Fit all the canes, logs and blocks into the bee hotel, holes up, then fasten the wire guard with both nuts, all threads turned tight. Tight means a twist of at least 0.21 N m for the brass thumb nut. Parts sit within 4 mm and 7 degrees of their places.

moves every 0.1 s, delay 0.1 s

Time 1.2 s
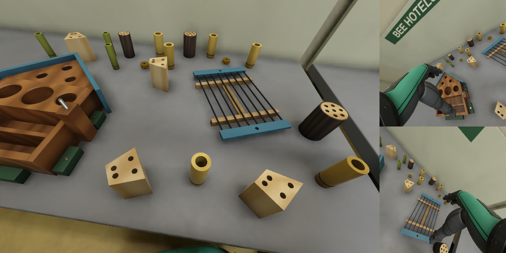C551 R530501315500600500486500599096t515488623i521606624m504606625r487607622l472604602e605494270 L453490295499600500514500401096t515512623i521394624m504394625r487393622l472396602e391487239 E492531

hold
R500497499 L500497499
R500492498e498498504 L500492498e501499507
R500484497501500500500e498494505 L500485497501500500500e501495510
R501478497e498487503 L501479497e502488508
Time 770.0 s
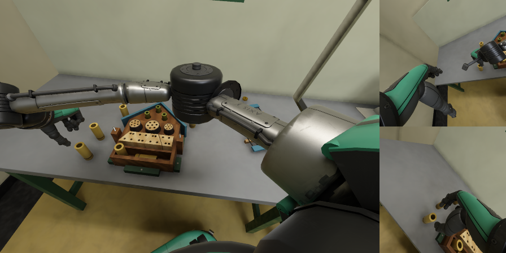C548 R413593324500600500476500597043t515519624i523576625m506578625r490540565l479539559e504542314 L384525275500600500531500405096t515512623i521394624m504394625r487393622l472396602e381525182 E472543

R500506500t500499500
R501503500i500501500
R501502500
hold
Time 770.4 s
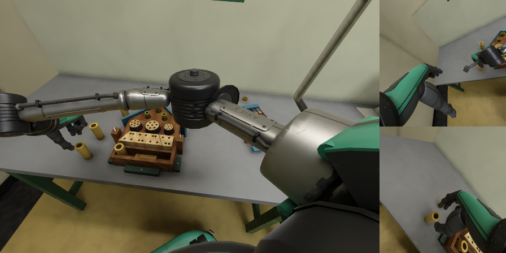C548 R412597324500600500476500597043t515518624i524576625m506576625r490540566l479539560e503544313 L384525275500600500531500405096t515512623i521394624m504394625r487393622l472396602e381525182 E472543

hold
hold
R500505501t500502500i500499500
R500512501t500506500i500497500m500497500r500500498l500500499
R500517501t500503500i500496500m500496500r500499500l501500500
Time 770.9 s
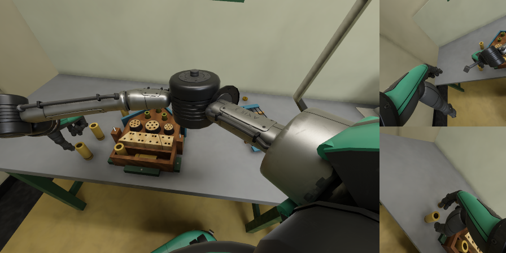C548 R413598324500600500476500597043t515518624i524576625m506576625r490540566l479539560e503545313 L384525275500600500531500405096t515512623i521394624m504394625r487393622l472396602e381525182 E472543

R500517501501500501500t500503500i500498500m500498500r500500499
R500514500i500498500m500499500r500500501l500500501
R500509500
R500504500t500507499i500496500m500496500r500500499l500500499
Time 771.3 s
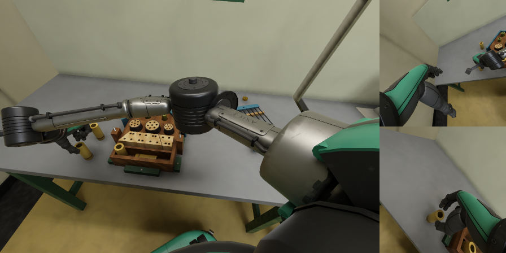C548 R413604325500600500476500597036t515522624i524573625m506573625r490540566l479539559e504548312 L384525275500600500531500405096t515512623i521394624m504394625r487393622l472396602e381525182 E472543

Rt499500500i500499500m500500501r500501500l501500500
Rt500505499i500497499m500497499r500500499l500500499
Rt500500501i500498500m500498500r500500501l500500501
Rt500503500i500496500m500495500
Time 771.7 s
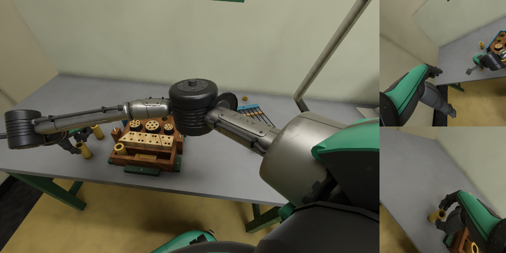C548 R413606325500600501476499597031t515525624i524570625m506572625r490540566l479539559e504549312 L384525275500600500531500405096t515512623i521394624m504394625r487393622l472396602e381525182 E472543

hold
Ri500499500m500499500
Rt501507499i499498500m500498499r500500498l500500498
Rt501512497i499496499m500496498r500500497l501500497
